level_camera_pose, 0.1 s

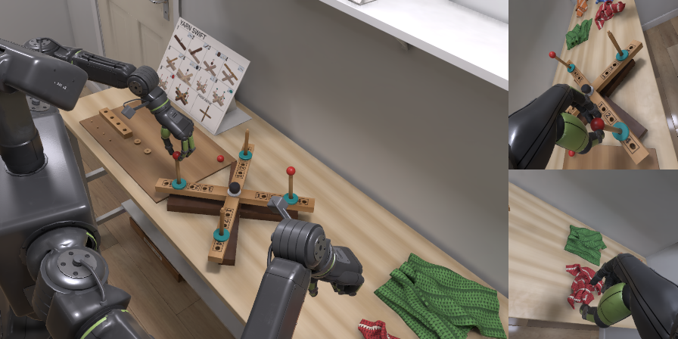R 201 704 458, -1 100 0, 91 1 42, 22, tips 15 21 124, 15 73 125, 7 44 74, -9 40 66, -21 39 59. L -143 823 944, -2 100 3, -93 -3 37, 16, tips 15 -30 124, 23 -61 126, 6 -61 125, -10 -43 57, -22 -42 52. Base. Camera 1023, 6 67 74, 100 -9 0
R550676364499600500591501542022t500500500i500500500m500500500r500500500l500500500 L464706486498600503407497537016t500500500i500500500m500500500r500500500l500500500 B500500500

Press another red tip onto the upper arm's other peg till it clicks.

R550676365499600500591501542022t501500500l500500499 L465704486498600503407497537000t507463482i497521492m499515493
